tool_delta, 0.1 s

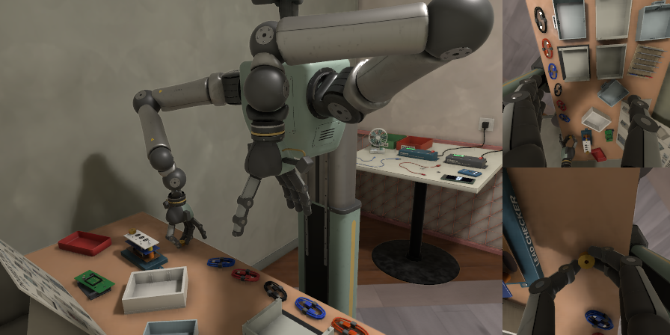R -271 618 1126, 0 100 2, 70 -1 71, 16, tips 0 -17 145, 23 12 145, 0 17 147, -23 77 145. L 21 296 626, 0 100 -1, -79 -1 -61, 126, tips 0 76 145, 23 -74 147, 0 -74 147, -23 -74 147. Base. Camera 645, -2 30 95, 100 5 0

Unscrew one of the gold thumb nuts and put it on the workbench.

R500500508500500500485t500506498i500497499m500491497r500500500 L500500500 B500500500
